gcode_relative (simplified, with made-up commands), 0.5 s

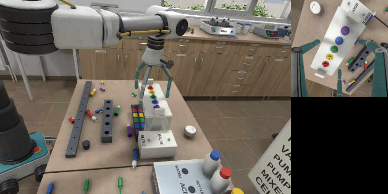R 541 -519 142, -1 0 -100, -89 47 1, 149, tips 0 -81 199, 70 41 199, -70 41 200. Base. Camera 151 -961 526, 54 63 -55, 80 -59 10

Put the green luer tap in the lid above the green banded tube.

G91 G1 X13.6 Y44.7 Z35.3 A-6.6 B1.1 C8.7 S105.1
M100 (thumb) 0.0 21.3 0.0
M100 (index) -18.1 -10.4 0.0
M100 (middle) 17.3 -10.5 0.0
